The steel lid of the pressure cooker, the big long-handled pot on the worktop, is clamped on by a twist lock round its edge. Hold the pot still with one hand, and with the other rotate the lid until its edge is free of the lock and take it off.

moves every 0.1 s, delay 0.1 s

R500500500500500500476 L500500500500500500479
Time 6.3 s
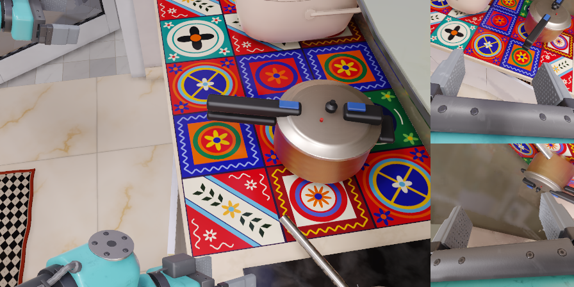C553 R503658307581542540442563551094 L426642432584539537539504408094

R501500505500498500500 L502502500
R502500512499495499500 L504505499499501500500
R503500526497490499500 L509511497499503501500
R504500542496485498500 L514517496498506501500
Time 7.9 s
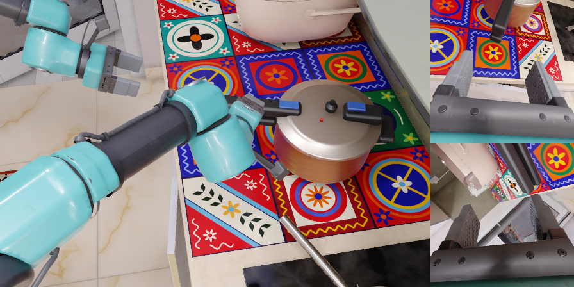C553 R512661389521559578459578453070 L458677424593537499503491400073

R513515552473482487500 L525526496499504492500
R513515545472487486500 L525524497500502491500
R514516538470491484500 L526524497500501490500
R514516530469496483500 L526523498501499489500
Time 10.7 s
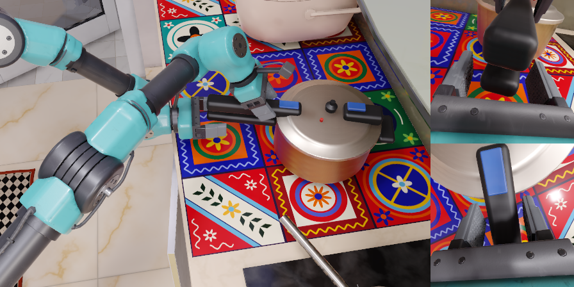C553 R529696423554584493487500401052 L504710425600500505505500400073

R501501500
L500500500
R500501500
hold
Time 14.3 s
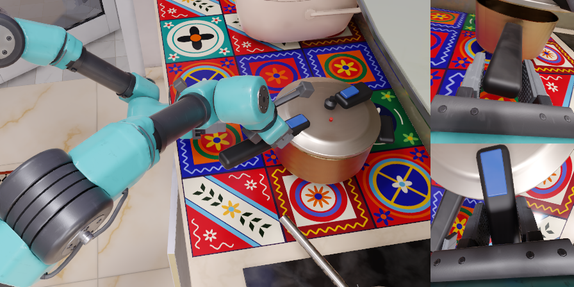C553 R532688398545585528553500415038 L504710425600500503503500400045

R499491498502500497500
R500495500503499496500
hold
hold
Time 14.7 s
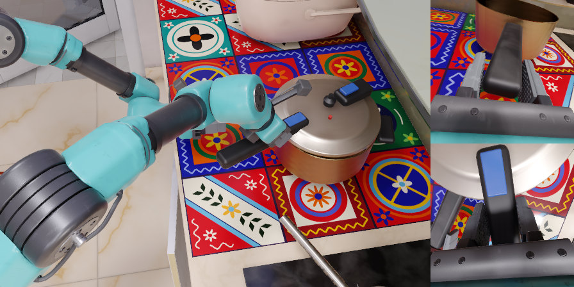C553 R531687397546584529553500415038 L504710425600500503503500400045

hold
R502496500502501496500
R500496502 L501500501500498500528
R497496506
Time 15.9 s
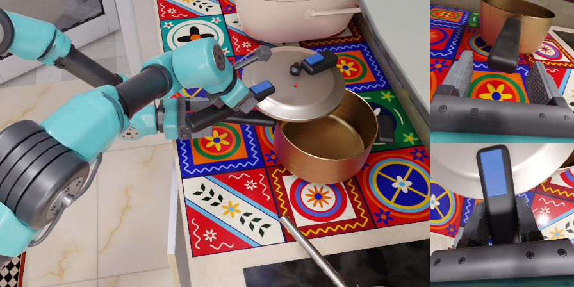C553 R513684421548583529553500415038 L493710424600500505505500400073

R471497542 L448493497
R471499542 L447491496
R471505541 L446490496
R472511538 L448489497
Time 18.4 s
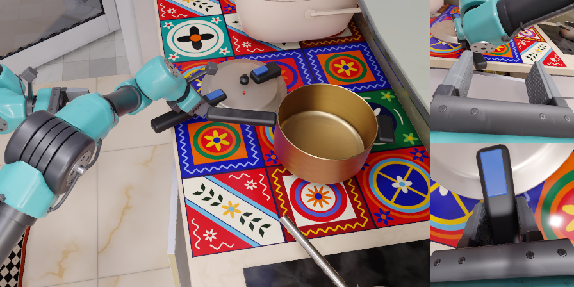C553 R488726452548582530552500415038 L424695419600500505505500400073

hold
R501500501500500500524
hold
hold
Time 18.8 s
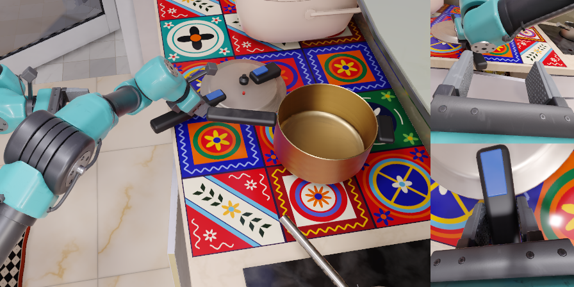C553 R488725452547583530553501415043 L424695419600500505505500400073

hold
R500500500500500500500
R500498500
R498494500499500500500
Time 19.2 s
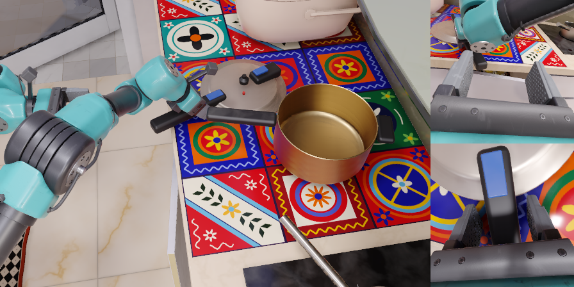C553 R488726452548583530552500415062 L424695419600500505505500400073

R495485497
R492476494
R490468491
R487465489
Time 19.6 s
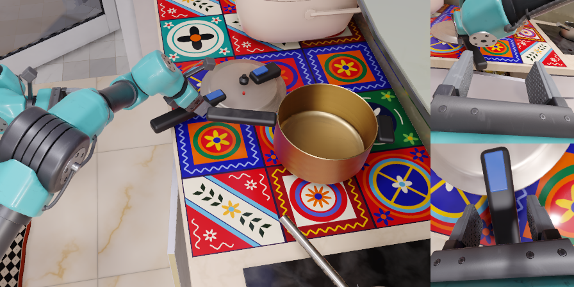C553 R486719450548583529553500415062 L424695419600500505505500400073

R486463487
R487464485
R488470485
R490477487
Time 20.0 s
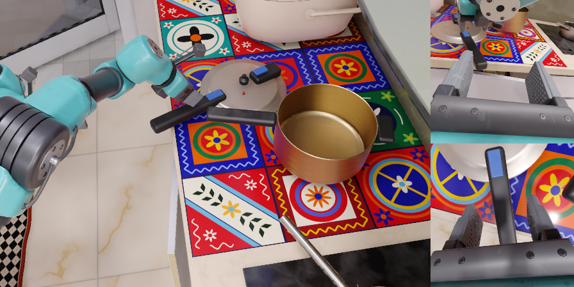C553 R481704445548583529553500415062 L424695419600500505505500400073

R494484491
R496489494
R498495497
hold
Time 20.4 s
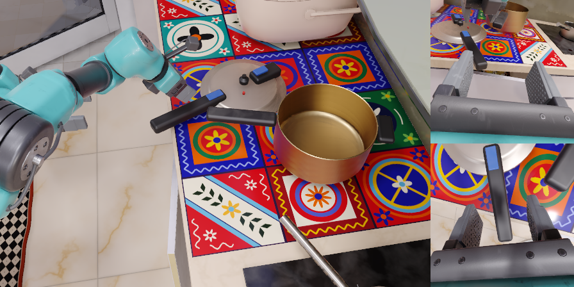C553 R477696440548583529553500415062 L424695419600500505505500400073

hold
hold
hold
hold
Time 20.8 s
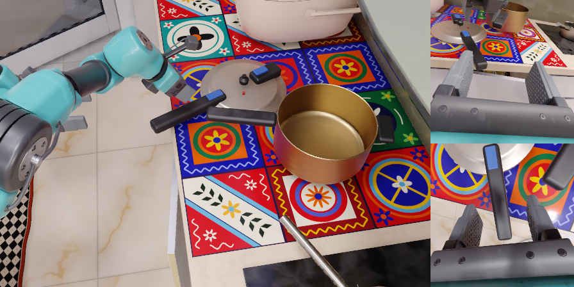C553 R477696440548583529553500415062 L424695419600500505505500400073

hold
hold
hold
hold
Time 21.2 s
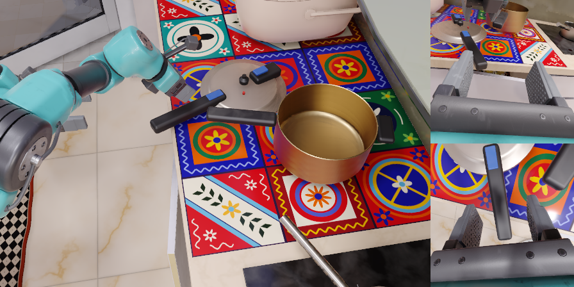C553 R477696440548583529553500415062 L424695419600500505505500400073

done
